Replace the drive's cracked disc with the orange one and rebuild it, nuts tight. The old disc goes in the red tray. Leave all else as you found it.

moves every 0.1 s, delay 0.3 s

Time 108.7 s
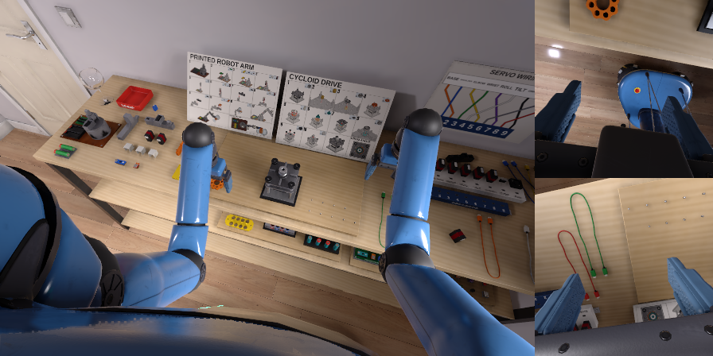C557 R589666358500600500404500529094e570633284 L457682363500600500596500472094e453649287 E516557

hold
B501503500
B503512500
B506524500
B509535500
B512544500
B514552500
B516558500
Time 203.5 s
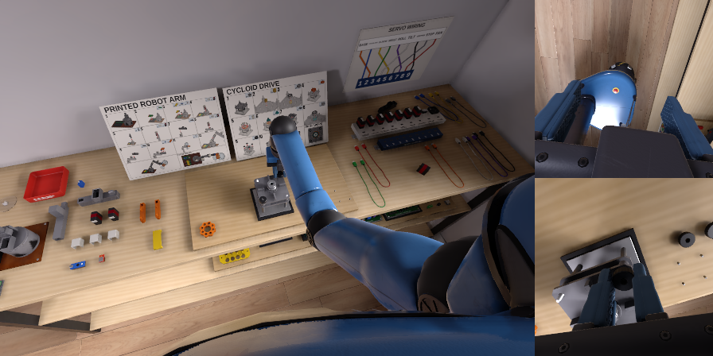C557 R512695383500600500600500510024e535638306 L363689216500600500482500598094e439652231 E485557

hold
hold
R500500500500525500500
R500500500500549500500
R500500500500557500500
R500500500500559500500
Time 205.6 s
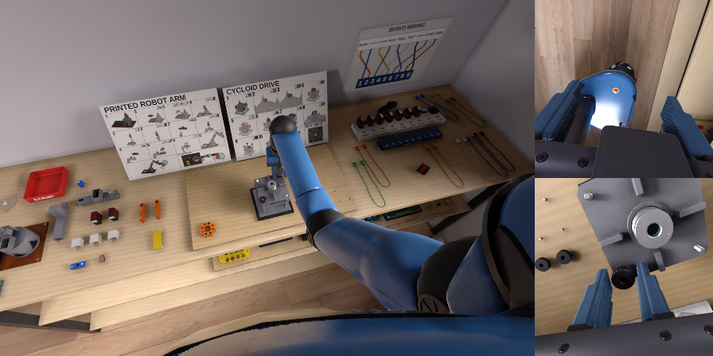C557 R512695383500600500400500503030e535638306 L363689216500600500482500598094e439652231 E485557

R500499500500559500500
R500499499500558500500
R501500499500558500500
R501500500500559500500
R500500500501559500500
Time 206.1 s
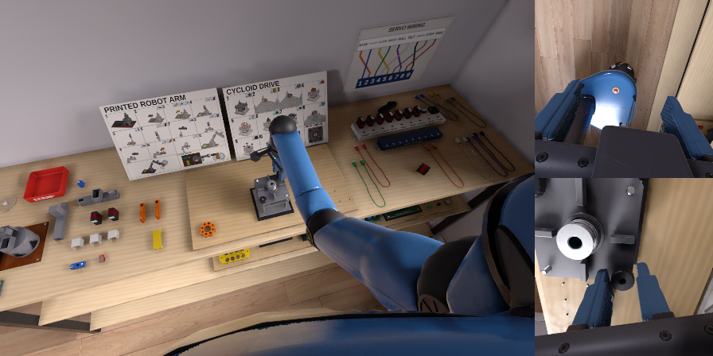C557 R512695383500600500460500591030e535638306 L363689216500600500482500598094e439652231 E485557

R500500500501559500500
R500500500500554500470
R500499500500533500500
R500499500500512500500
hold
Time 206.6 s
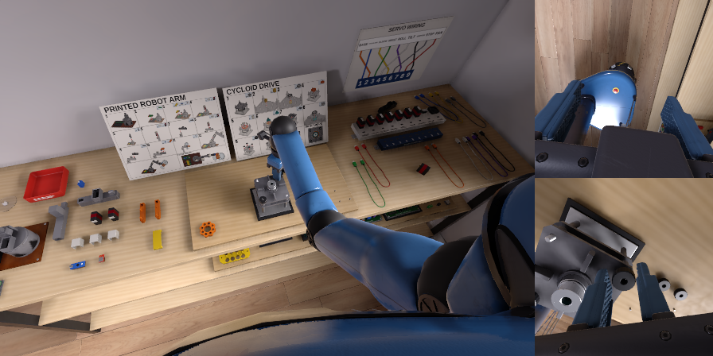C557 R512695382500600500565500576030e535638306 L363689216500600500482500598094e439652231 E485557

R500500500
hold
hold
hold
R500500500500475500500
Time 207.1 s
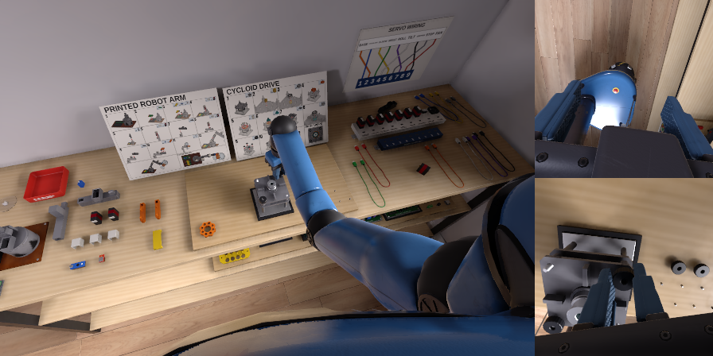C557 R512695383500600500585500553023e535638306 L363689216500600500482500598094e439652231 E485557

R500500500500450500500
R500500500500442500500
R500500500500442500500
R501500500500441500500
R501500500500441500500
R501500501500442500500
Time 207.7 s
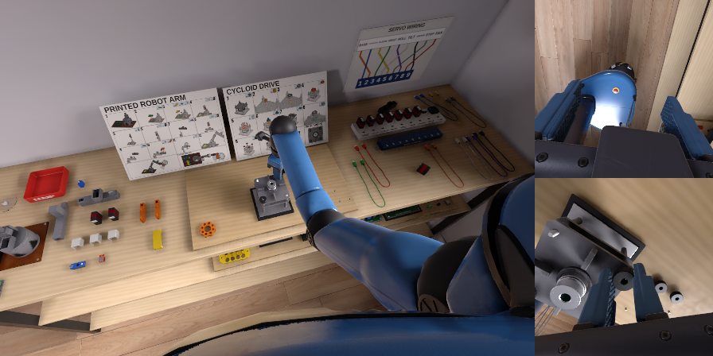C557 R512695383500600500540500592023e535638306 L363689216500600500482500598094e439652231 E485557

R500500501500442500500
R500500501500441500500
R500500501500441500500
R500500501500441500500
R500500501500441500500
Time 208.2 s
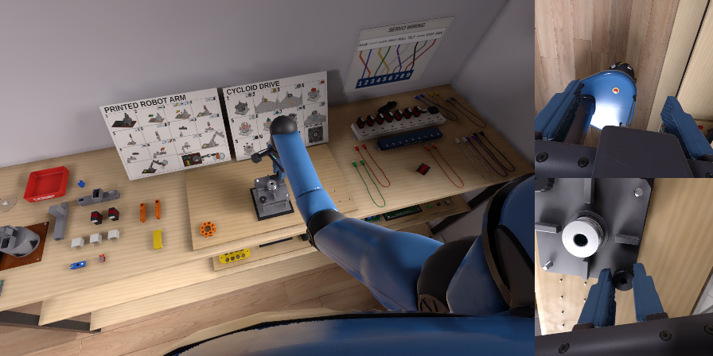C557 R512695383500600500435500576023e535638306 L363689216500600500482500598094e439652231 E485557

R500500501501441500500
R500500501501442500500
R500500501500442500500
R500500501500441500500
R499500501500441500500
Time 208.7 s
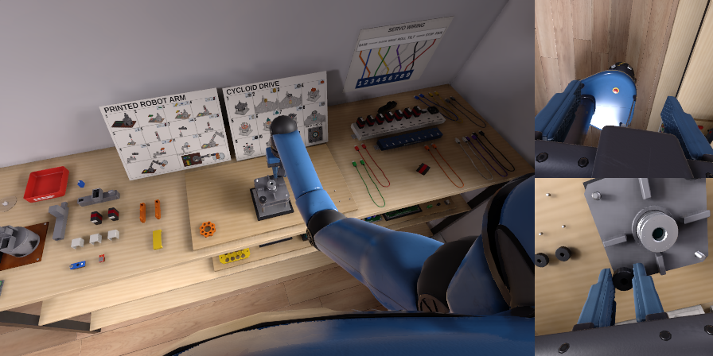C557 R512695382500600500403500474023e535638306 L363689216500600500482500598094e439652231 E485557

R499500501500442500500
R499500501501442500500
R499500501500441500500
R499500500500441500500
R499500500500442501500
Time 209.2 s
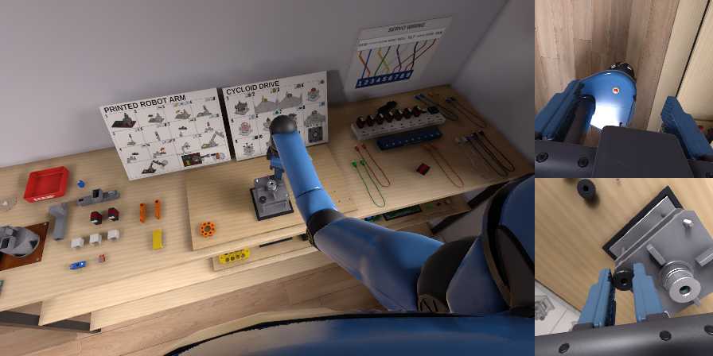C557 R512695383500600500481500402023e535638306 L363689216500600500482500598094e439652231 E485557

R499500500500441500500
R500500500500441500500
R500500500500441500500
R500500500500446501500
R500498500500467501500
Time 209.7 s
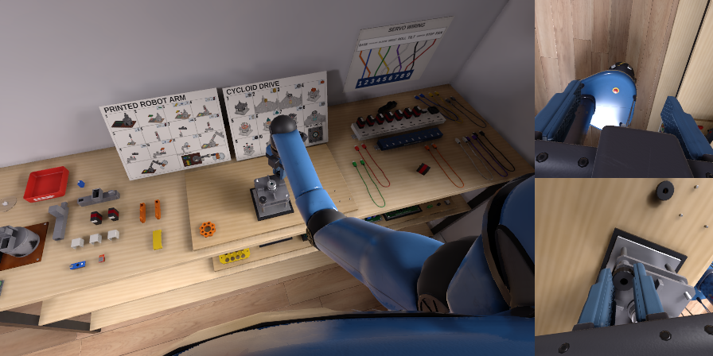C557 R512695383500600500580500440023e535638306 L363689216500600500482500598094e439652231 E485557

R500496500500488500500
hold
hold
hold
R500496499
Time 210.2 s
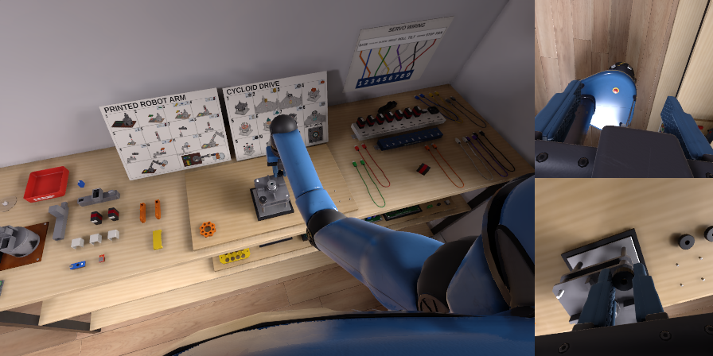C557 R512694383500600500599500511023e535638306 L363689216500600500482500598094e439652231 E485557

R502492500500504500500
R510492502500523500500
R520495503500544500500
R527503503500553500500
R530510504500554500500
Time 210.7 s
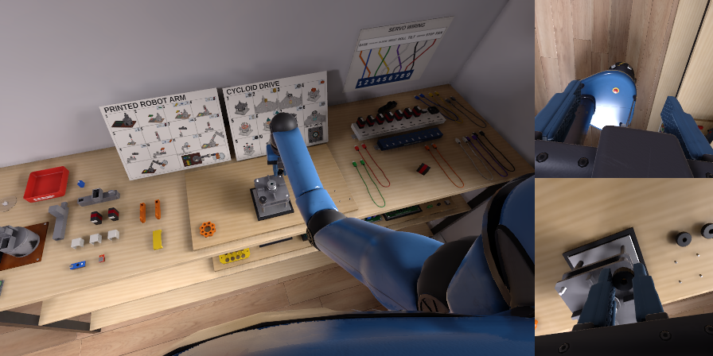C557 R512692383500600500600500504023e535638306 L363689216500600500482500598094e439652231 E485557

R530514505500554500500
R530515505500554500500
R529516504500554499500
R529516504500554499500
R529516505500554500500
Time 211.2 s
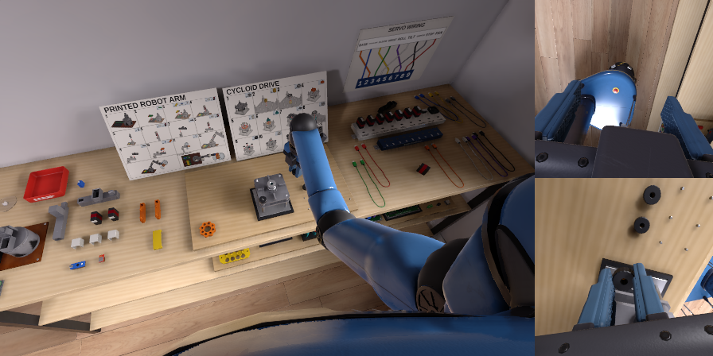C557 R527696385499600500557500418023e540639306 L363689216500600500482500598094e439652231 E485557

R530516505501554500500
R530516504501554499500
R529516504500554500500
R529516504500554500500
R528517504500555500500
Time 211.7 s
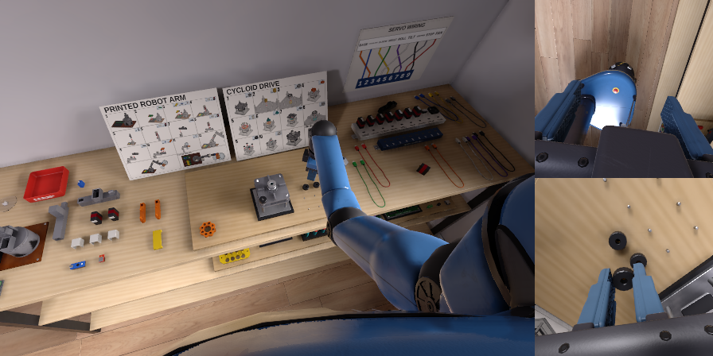C557 R544705387500600500458500409023e547638308 L363689216500600500482500598094e439652231 E485557

R523518504500555500500
R516518503500550500500
R508516501501531499500
R503513500
R500507500500501500500
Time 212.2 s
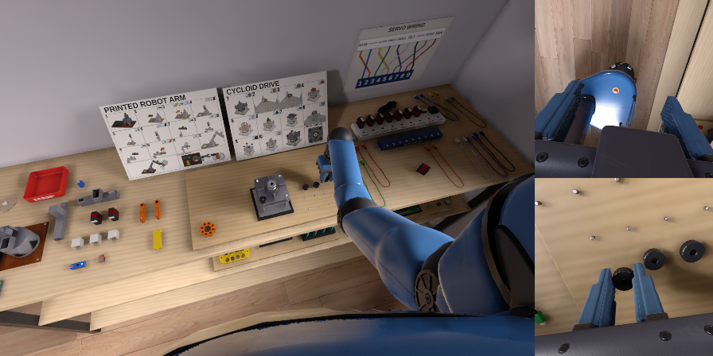C557 R558715390500600499400499490023e553635312 L363689216500600500482500598094e439652231 E485557

hold
hold
hold
R500501499500500500513
hold
hold
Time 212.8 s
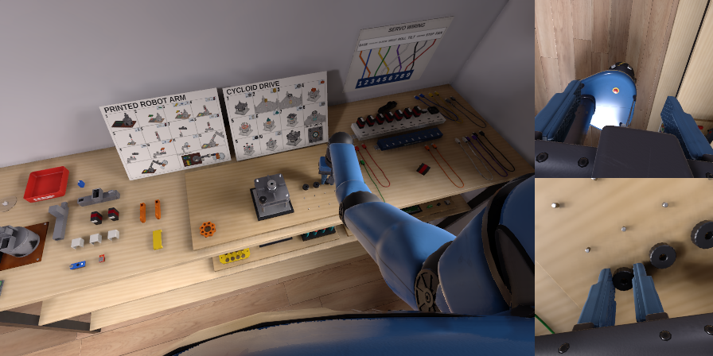C557 R560720390500600500400500508023e554633315 L363689216500600500482500598094e439652231 E485557

hold
hold
hold
R500495500
R500489500
R492481496500510500500
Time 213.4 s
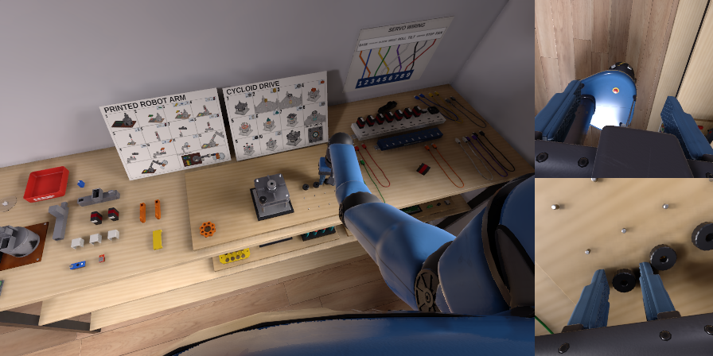C557 R560720390500600500400500508036e554633315 L363689216500600500482500598094e439652231 E485557

R478473489500527500500
R467471482500539500500
R461472479500543500500
R459475478500544500500
R459476478500544501500
